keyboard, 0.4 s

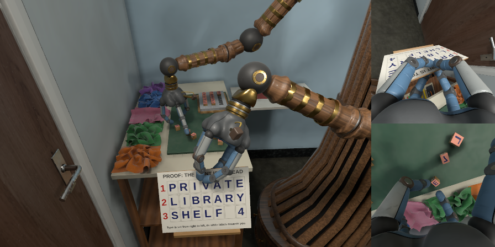R -100 634 992, 1 100 2, -92 2 -38, 28, tips 0 -24 179, 145 0 158, 0 24 179, -146 0 158. L 10 457 432, -50 76 -41, -61 -65 -46, 4, tips 0 12 175, 11 0 175, 0 -12 176, -11 -1 176. Base. Camera 1484, -5 55 83, 100 8 0

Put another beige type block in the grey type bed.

R> a2 s2 L> d1 x4
